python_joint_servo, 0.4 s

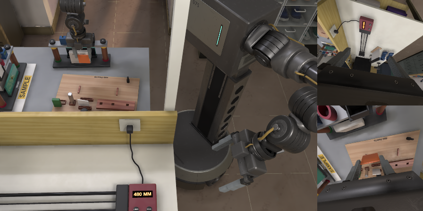R joints 101 54 -115 106 -72 2 88, 483 -402 190, 1 0 -100, -79 61 -1, 53. L joints 150 74 -124 108 -71 22 95, 498 454 468, 47 -33 -82, 58 82 0, 110. Torso joints 826. Base. Camera 867 605 1226, -38 -44 -81, -79 61 4
right.servo_j([1.761, 0.944, -2.012, 1.843, -1.262, 0.026, 1.539])
right.gripper.move(0.053)
left.servo_j([2.614, 1.290, -2.173, 1.883, -1.248, 0.387, 1.653])
left.gripper.move(0.110)
torso.move(0.826)
base.move(0.000, 0.000, 0.000)

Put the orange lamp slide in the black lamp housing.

right.servo_j([2.062, 1.218, -2.156, 1.973, -1.397, 0.101, 1.335])
right.gripper.move(0.050)
left.servo_j([2.613, 1.289, -2.173, 1.881, -1.247, 0.387, 1.652])
